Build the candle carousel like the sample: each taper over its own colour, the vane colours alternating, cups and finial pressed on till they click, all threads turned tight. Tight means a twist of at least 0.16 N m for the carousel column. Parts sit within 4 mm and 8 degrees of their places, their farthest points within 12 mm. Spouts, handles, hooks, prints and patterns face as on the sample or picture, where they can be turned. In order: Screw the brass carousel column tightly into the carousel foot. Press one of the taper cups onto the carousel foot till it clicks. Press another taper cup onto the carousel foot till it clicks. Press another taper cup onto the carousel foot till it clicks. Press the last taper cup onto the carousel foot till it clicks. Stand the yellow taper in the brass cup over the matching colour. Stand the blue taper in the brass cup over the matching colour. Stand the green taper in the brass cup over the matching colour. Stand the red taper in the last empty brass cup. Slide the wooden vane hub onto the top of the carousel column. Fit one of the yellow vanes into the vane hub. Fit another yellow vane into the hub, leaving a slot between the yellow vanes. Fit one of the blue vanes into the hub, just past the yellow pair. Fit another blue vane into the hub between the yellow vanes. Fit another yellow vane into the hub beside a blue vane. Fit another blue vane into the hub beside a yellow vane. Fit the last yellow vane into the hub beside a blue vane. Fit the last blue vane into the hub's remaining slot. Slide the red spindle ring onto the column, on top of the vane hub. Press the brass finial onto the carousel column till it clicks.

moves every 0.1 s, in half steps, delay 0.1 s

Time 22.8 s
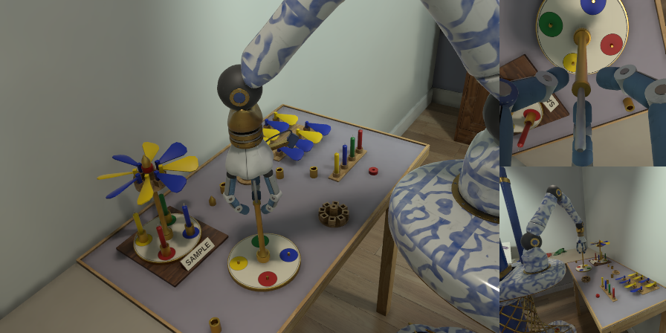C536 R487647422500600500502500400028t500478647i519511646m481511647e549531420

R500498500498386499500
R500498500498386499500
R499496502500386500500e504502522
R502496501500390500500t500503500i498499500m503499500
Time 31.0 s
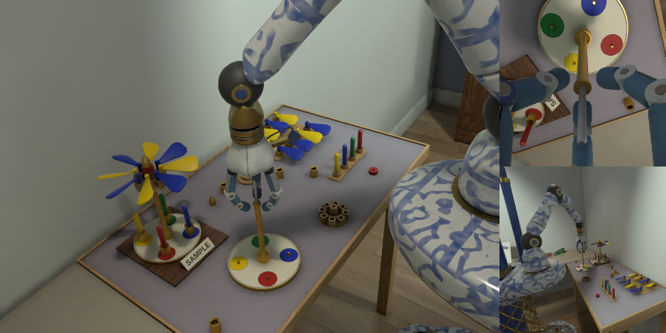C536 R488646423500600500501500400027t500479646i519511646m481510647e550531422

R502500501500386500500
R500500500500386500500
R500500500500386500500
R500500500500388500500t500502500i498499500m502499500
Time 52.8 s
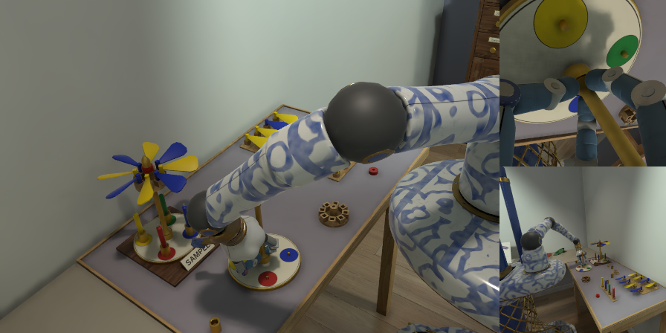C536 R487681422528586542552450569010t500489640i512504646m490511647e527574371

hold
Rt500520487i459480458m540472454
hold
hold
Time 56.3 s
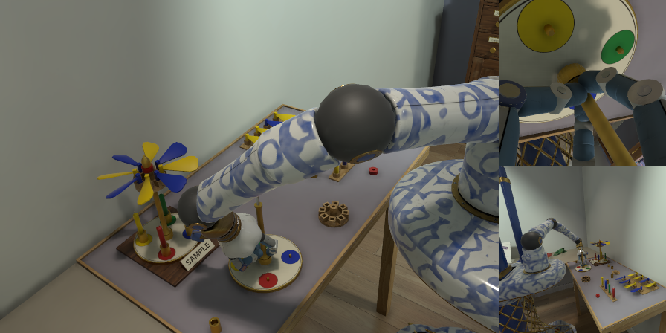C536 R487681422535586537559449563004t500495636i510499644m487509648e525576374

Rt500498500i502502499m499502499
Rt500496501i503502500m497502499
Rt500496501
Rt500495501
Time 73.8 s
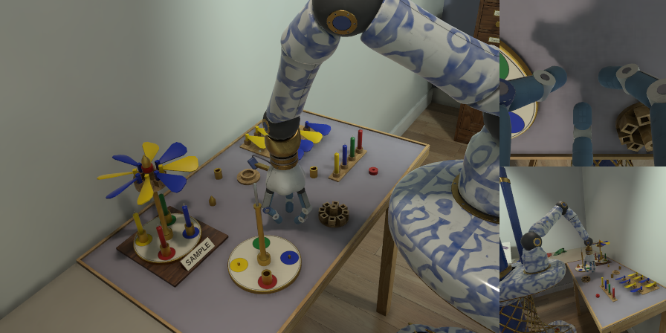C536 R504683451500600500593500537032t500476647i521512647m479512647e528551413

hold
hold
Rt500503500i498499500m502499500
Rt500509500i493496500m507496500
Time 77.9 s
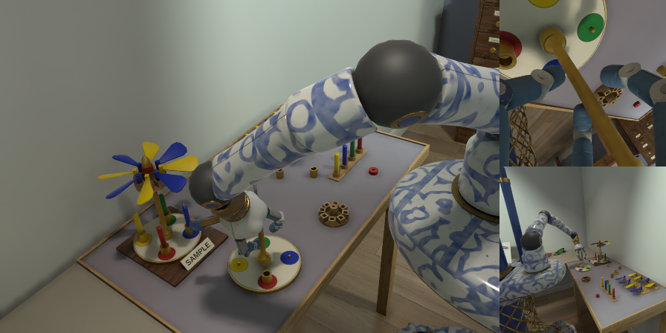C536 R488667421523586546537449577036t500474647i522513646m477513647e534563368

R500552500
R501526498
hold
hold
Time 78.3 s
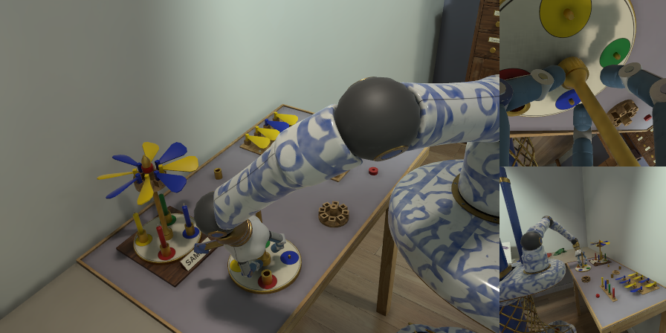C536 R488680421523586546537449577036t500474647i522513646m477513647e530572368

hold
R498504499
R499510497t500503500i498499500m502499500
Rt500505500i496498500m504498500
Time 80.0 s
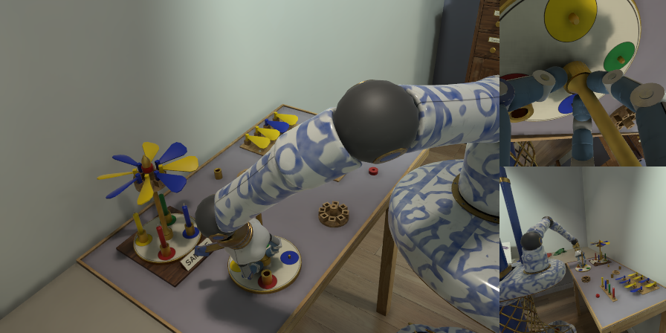C536 R488681421522586546538449578017t500477646i511506647m488507647e530572368

Rt500525486i468482472m533482471
Rt500523487
Rt500525485i466481467m536480466
Rt500528482i463479461m539478460
Rt500531479i460478456m541477455
hold
R501500498
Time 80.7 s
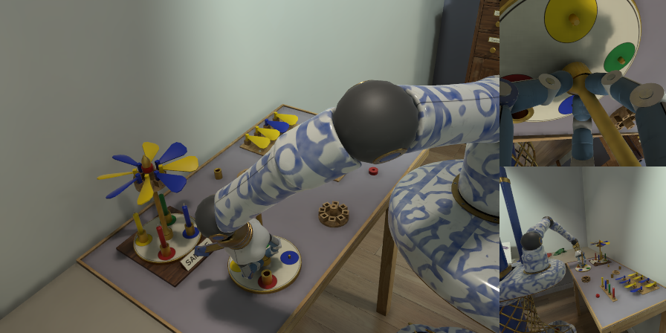C536 R488681421522586546538449578012t500482644i510505646m489506646e530573368

R502510501t500526483i460478455m542477453
R502518501500502500500
R502518501501514498500t500526484m541478455
R499518502501528498500t500527482i461477456m541476455
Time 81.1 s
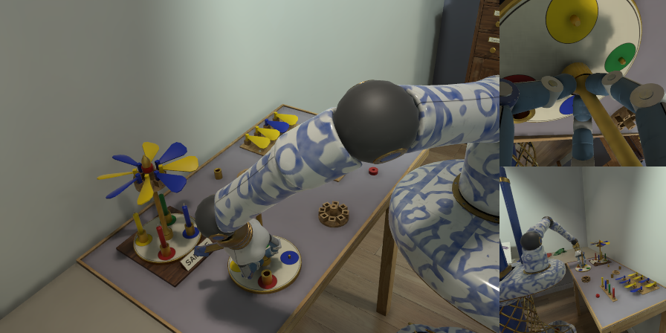C536 R487681420522586545538450577010t500485642i510506646m489507646e529573368

R499518504500536500500
R499518504500538500500
R499518504499538497500
R499518504499536497500
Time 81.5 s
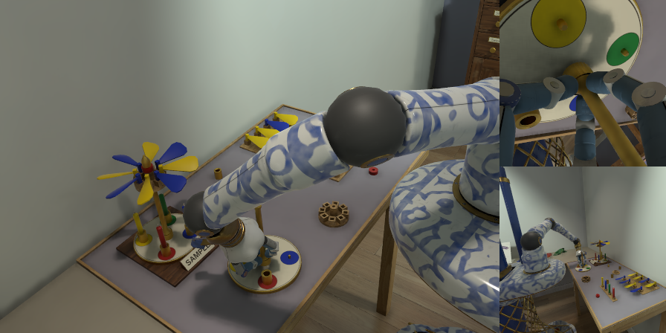C536 R487681420531586540556450566010t500487641i512505646m491509647e526576371

R501516506499524497500
hold
hold
R502518504498518499500
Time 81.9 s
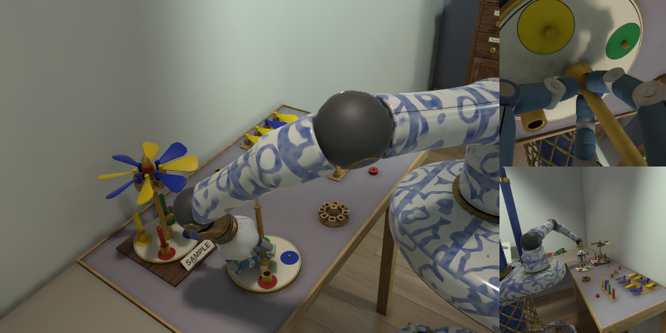C536 R487681420537586534565449556009t500488641i512505645m491509647e524579374

R501518506498532499500
R501518506497524498500
R504518505
Rt500523484i459479458
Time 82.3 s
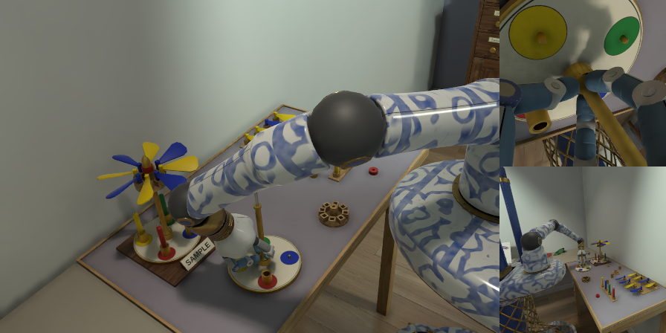C536 R487681420541586529572450547009t500488640i512504645m491509647e522580377

R505518503499504497500
hold
hold
R505510503
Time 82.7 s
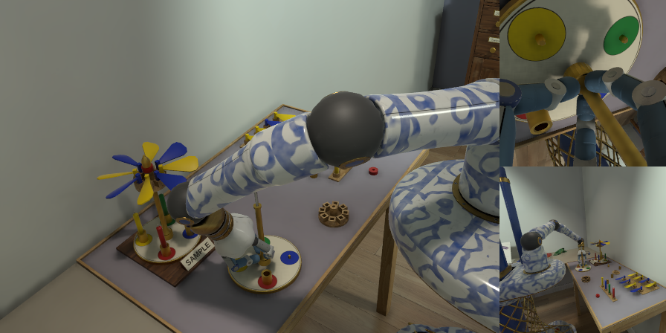C536 R487681420542586529573449546009t500488640i512504645m490509647e522580377

R505504503497500498500
R505502503497496498500
R506498502498492496500t500523485i459480459m539474456
R504498501499494497500t500517492i468485473m531479470
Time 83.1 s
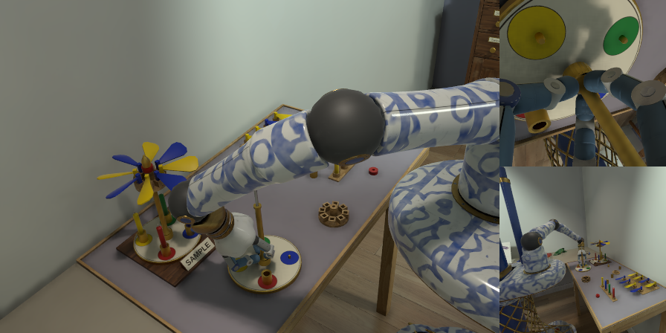C536 R487681421541587529572450548009t500487641i511503645m490508647e522579377

R504500501t500502501i489498493m510493491
Rt500491505i508508502m493507500
Rt500489505i511510502m490510501
Rt500487505i512512503m489511502
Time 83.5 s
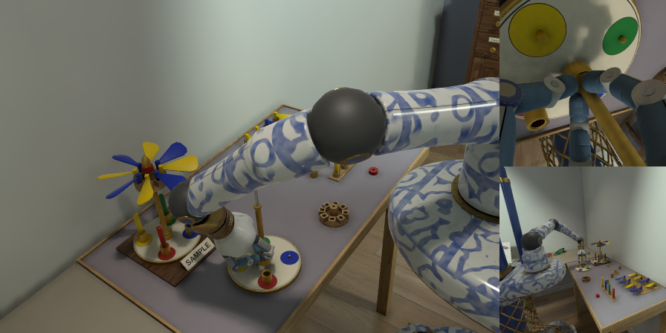C536 R487681421541587529571450550011t500486643i513503644m487504645e523579376

Rt500486505i507508502
Rt500486505i502503500m498502500
R502500501t500493501i502501500m498501500
R500480500t500499499
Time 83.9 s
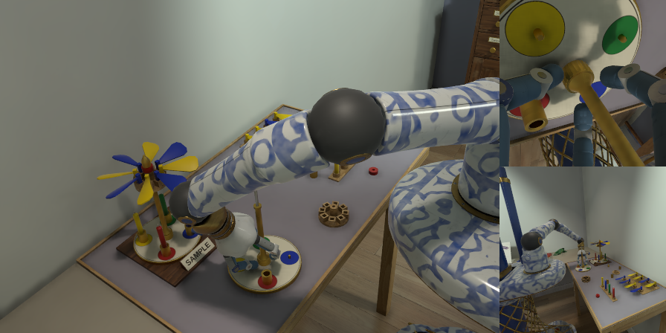C536 R487681421541586529571449550036t500472648i521513647m478513646e523579377

R500458500t500501499
R500430500t500502499
R500412500m499500500
R502410501498500503500
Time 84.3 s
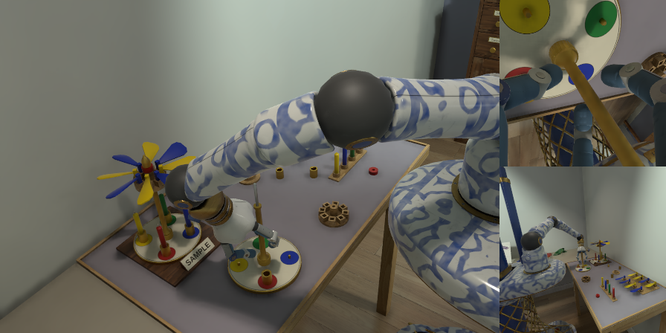C536 R487670421541586529571450550038t500472647i523513647m477513646e525573376

R502416501493500510500
R507416504479500527500
R508412506466500544500e578368538
R510406507466500547500
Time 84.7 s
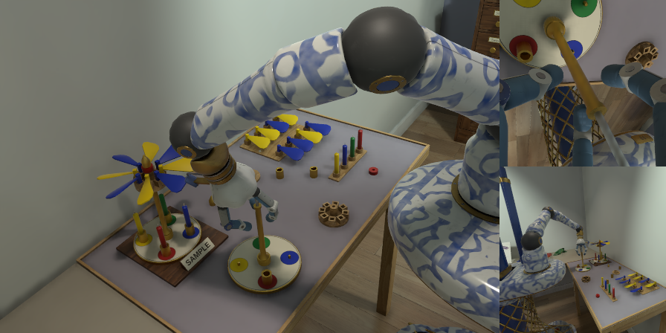C536 R487651421527594519577467554038t500472647i523513647m477513646e533555378

R507412504473500537500
R503434502482500524500
R503458502488500514500
R500478500494500508500
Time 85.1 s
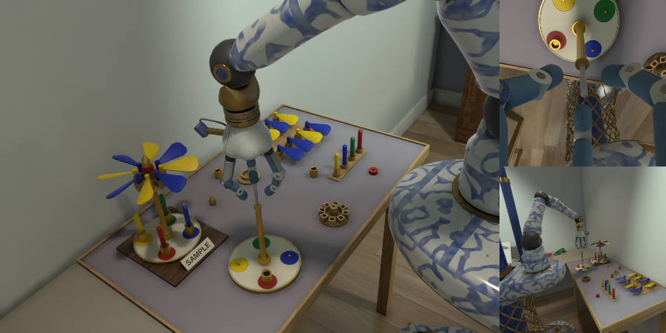C536 R488634421502600502581497558038t500473647i523513647m477513646e550533388

hold
hold
hold
R502482501
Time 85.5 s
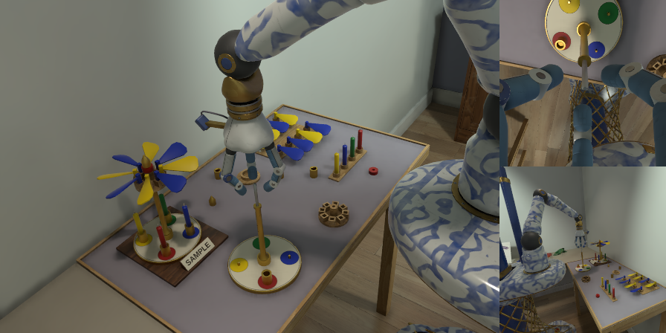C536 R488633421499600500582500558038t500473647i523513647m477513646e553531390

R501468506
R500470522
R499484540
R501496549
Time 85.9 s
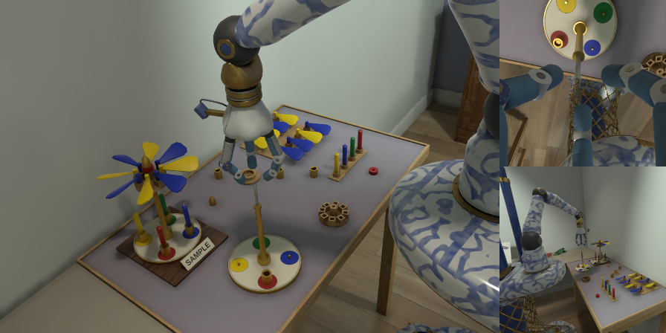C536 R488627424499600500582500558038t500473647i523513647m477513646e555529391

R502502544
R499502526
hold
hold
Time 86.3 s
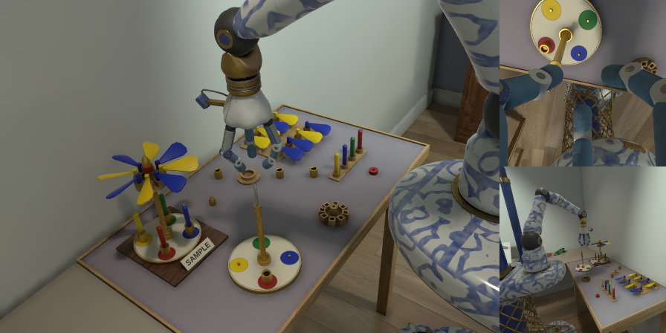C536 R488627432500600500582500558038t500473647i523513647m477513646e552530395

hold
B501499500
B506492500
B515480500
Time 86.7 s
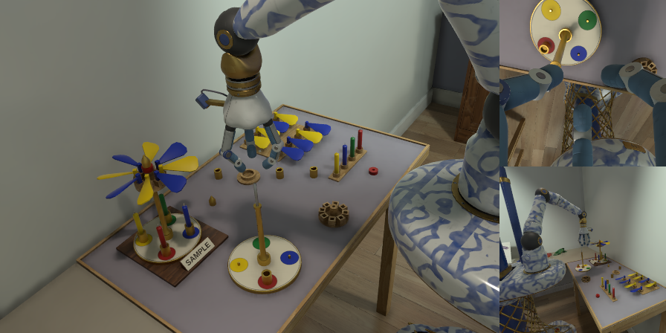C536 R488627432500600500582500558038t500473647i523513647m477513646e552530395

B523469500
B526465500
B524468500
R501500498 B516479500
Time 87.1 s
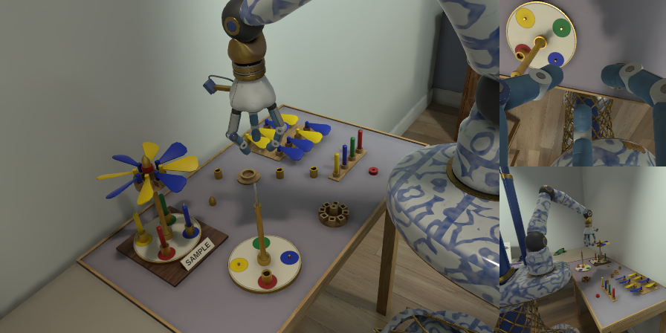C536 R491628449500600500582500558038t500473647i523513647m477513646e555530409

hold
hold
R502514511t500501500i499499500m501500500 B500500500
R507534536t500503499i496498499m504498499
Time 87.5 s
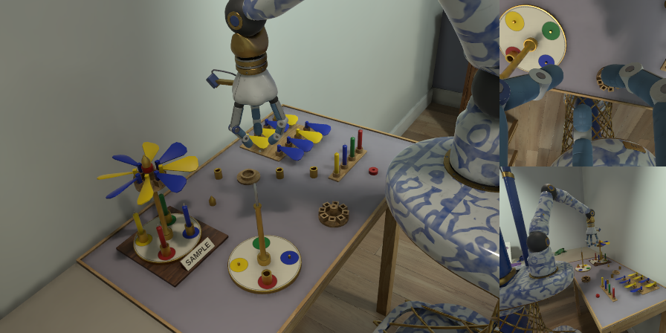C536 R491628452500600500581500558038t500473647i523513647m477513646e556530416

R510560560500502500500t500512496i485491493m515492494
R513580571500504500500t500503499i496498499m503498499
R515592582500504500500t500510496i487493494m512493494
R517594590499506502500t500495502i507504503m493504503
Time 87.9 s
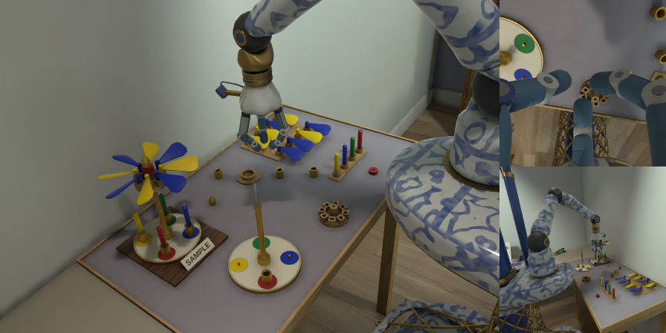C536 R494642466500600500583500556020t500480644i514508644m485509644e548535421

R517594590i507504503
R515592589502504501500
R514590587502504501500m496502502
R514584579
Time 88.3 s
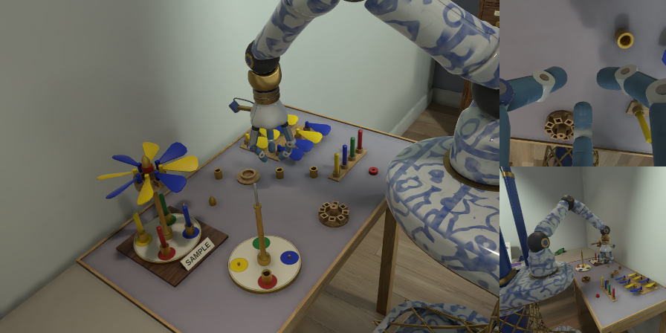C536 R498663486501600500585499553031t500476646i520512646m479512646e536546434

R513564559
R507542536
R502520516
hold
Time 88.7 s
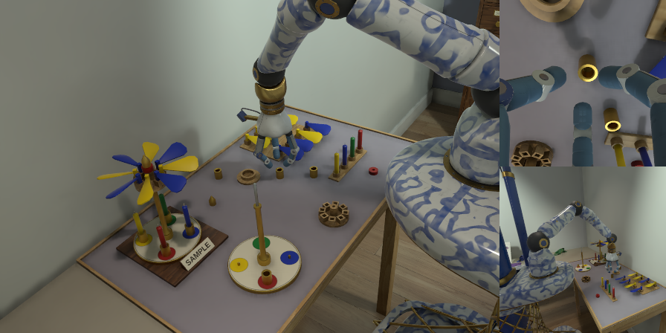C536 R500676497501600500585500553033t500475646i521512647m479512647e530556446

R500498500
hold
R500498500500502500500
hold
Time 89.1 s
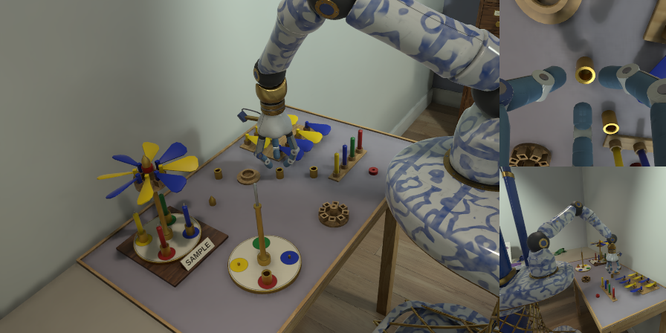C536 R500676498500600500585500553033t500475646i521512647m479512647e530556447

R502510501
R503530502
R503538502
R502534501
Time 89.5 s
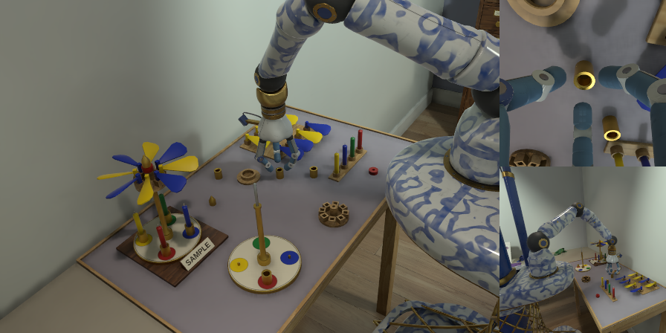C536 R500680498500600500585500552033t500475646i521512647m479512647e529558448

R501524498
hold
hold
hold
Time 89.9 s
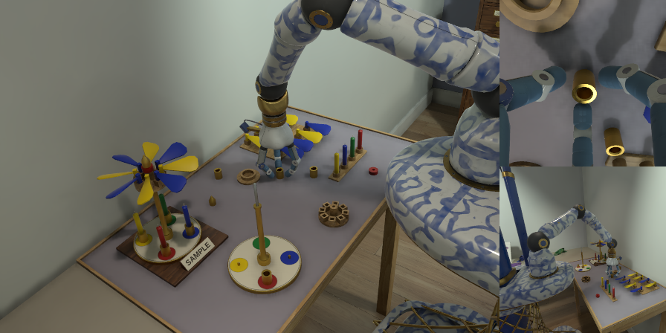C536 R501684498500600500585500552033t500475646i521512647m479512647e528561449

Rt500505500i495497500m505497500
Rt500510500i490495500m510494500
Ri493496500m507496500
Rt500505498i492495496m508495496
Rt500511494i484491490m517491490
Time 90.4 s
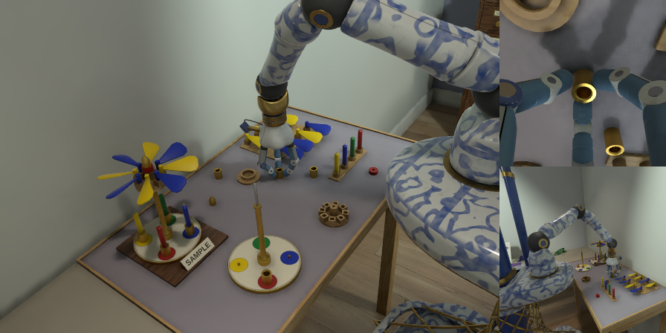C536 R501684498500600500585500552019t500483646i515509647m485509647e528561449

Rt500518489i475486482m526486482
Rt500520489i475486483m526487482
hold
Rt500518490m525487483
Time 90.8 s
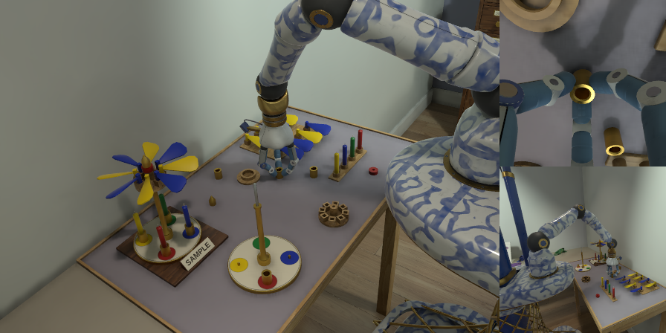C536 R501684498500600500585500552014t500485645i513507645m486507646e528561449

hold
hold
R499488494
R498476482
R493468452
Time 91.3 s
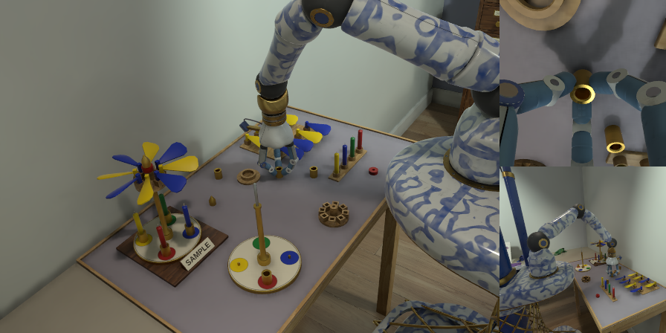C536 R500683497500600500585500552014t500485645i513508645m486507646e528561449

R489464423e509466436
R486464402e512464421
R482466390
R477474383498506499500
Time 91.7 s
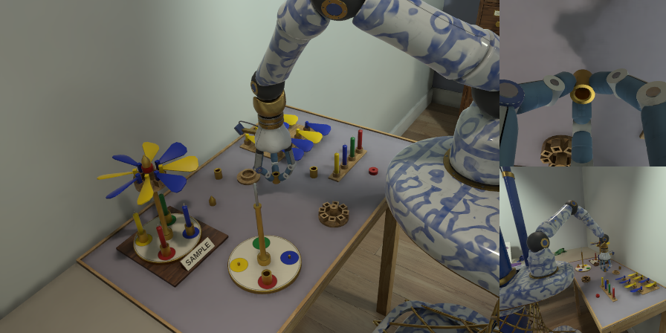C536 R498675479500600500585500552014t500485645i513508645m486507646e530553437

R474480384496512499500
R471490385494516498500
R471500385494520498500
R471512392494520498500i477486484
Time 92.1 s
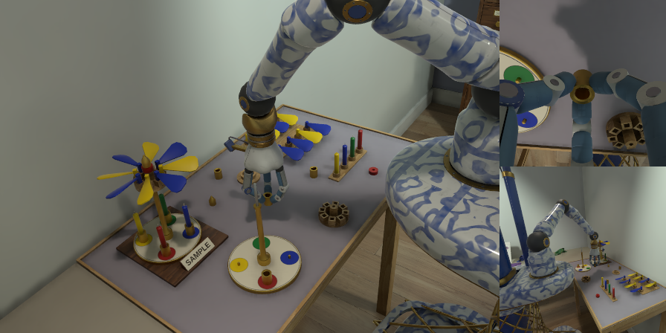C536 R492672454500600498590501544014t500485645i513508645m486507646e534549420

R473518403496516499500
R481522432497508498500
R488520461498502499500
R494512484
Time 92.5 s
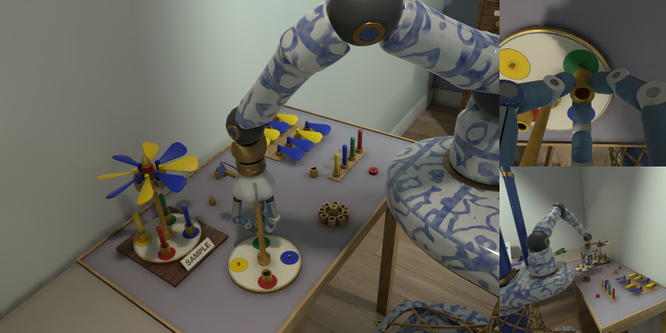C536 R487676436501600495594501535014t500485645i513507645m486507646e534553409

hold
R502500501499500502500
hold
hold
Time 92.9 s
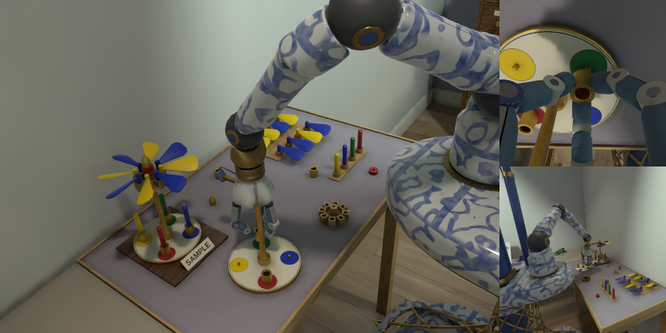C536 R486677435500600495594501535014t500485645i513507645m486507646e533554408

R501504503
R501508506
R503508507
R504508505
